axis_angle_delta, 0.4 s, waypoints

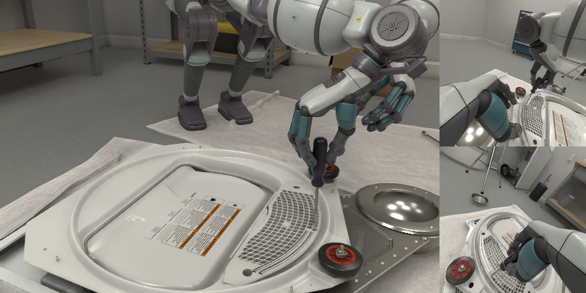R 956 -99 271, 1 0 -100, -37 -93 -1, 14, tips 21 40 153, 34 76 154, 8 73 154. L 825 96 283, -7 -71 -70, -100 9 0, 46, tips 21 -25 153, 34 -91 155, 9 -92 154. Camera 1542 -504 600, -86 30 -41, 33 94 0

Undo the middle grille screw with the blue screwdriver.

right position: 0.0 0.1 -0.2; rotation: -0.40 0.16 0.91 0.2; gripper: 0.0; thumb: 0.1 1.8 -0.5; index: -0.3 -1.4 -0.5; middle: 0.0 -0.7 -0.3
left position: 0.0 0.0 0.0; rotation: 0.45 0.87 -0.21 0.3; gripper: 4.7; thumb: 0.0 0.1 0.0; index: 0.0 0.0 0.0; middle: 0.0 0.0 0.0
